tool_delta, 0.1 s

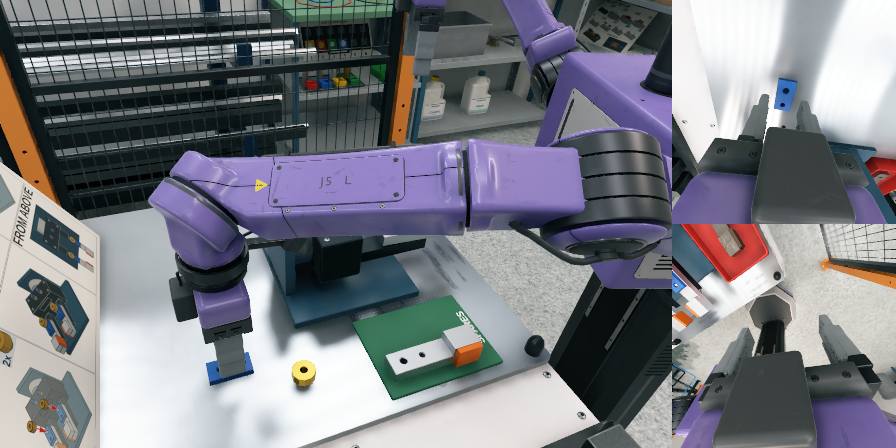R 154 268 839, 0 100 0, -4 0 100, 94. L -106 457 350, 0 100 0, -37 0 93, 42. Base. Camera 502, 3 61 79, 100 -5 0

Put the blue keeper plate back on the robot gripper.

R500500500 L500501525501501501500 B500500500
